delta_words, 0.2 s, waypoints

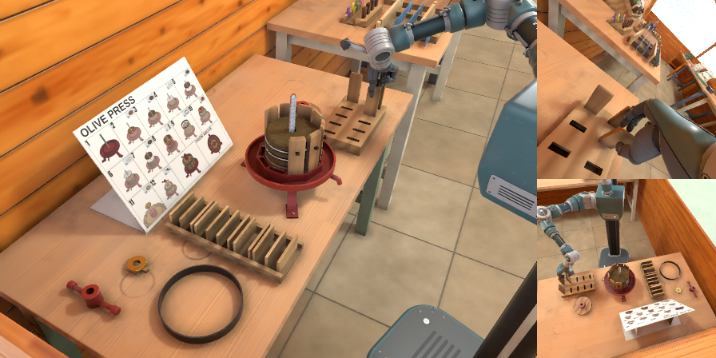R 342 709 1224, 0 100 0, 49 0 87, 25, tips 15 27 125, 24 67 126, 6 67 125, -10 40 66, -21 39 59. Base. Camera 838, 1 67 75, 100 -1 0

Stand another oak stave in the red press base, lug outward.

R right 0 tipaway 0 close 10t500507500i500494500m500495500r500500500l500500500 B500500500
